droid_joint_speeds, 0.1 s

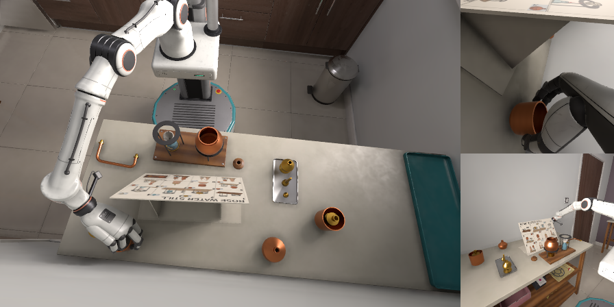R joints 18 70 44 -111 -62 65, 903 -123 60, 49 -12 -86, 24 97 0, 74, tips 22 19 177, 34 114 178, 9 114 178, -14 57 93, -30 56 84. Torso joints 517. Base. Camera 890 232 940, -36 3 -93, -3 100 5

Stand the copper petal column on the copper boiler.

[0.00, 0.00, 0.00, 0.00, 0.00, 0.00, 0.58, 0.000, 0.027, -0.001, -0.002, -0.009, -0.002, 0.000, 0.000, 0.000, 0.000, 0.000, 0.000, 0.009, 0.001, -0.005, 0.000, 0.000, 0.000, 0.00]
